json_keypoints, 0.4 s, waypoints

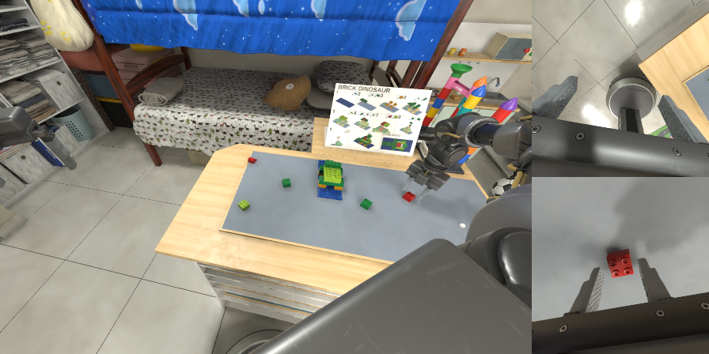R 328 -761 47, 0 0 -100, -99 -17 0, 47. L 591 259 360, 0 0 -100, 0 -100 0, 110. Base. Head -26 46. Camera 123 -35 648, 63 -30 -72, -44 -90 0
{"right": {"points": [328.3, -761.4, 167.1, 361.4, -755.3, 47.0, 294.9, -766.5, 47.1]}, "left": {"points": [591.2, 258.6, 480.2, 591.2, 193.5, 360.3, 591.3, 323.5, 360.2]}, "base": [0.0, 0.0, 0.000], "head": [-0.451, 0.801]}

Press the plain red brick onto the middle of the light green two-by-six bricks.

{"right": {"points": [327.6, -762.4, 149.4, 360.8, -756.3, 29.5, 294.4, -767.7, 29.4]}, "left": {"points": [591.2, 258.5, 480.0, 591.3, 193.4, 360.0, 591.3, 323.4, 360.0]}}
